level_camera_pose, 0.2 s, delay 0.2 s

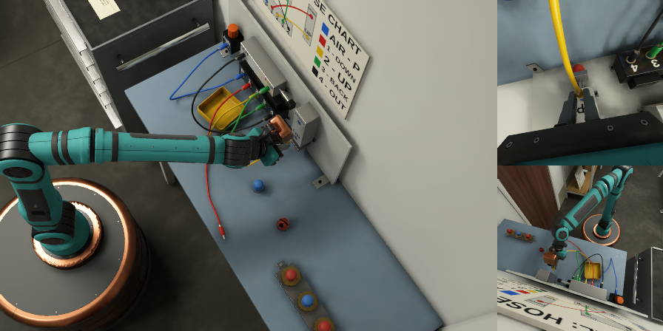R 130 1467 686, 64 65 40, -53 0 85, 13. Camera 1600, 2 92 39, 100 -2 0
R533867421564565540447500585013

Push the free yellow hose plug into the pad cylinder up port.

R536867424564565540447500585000
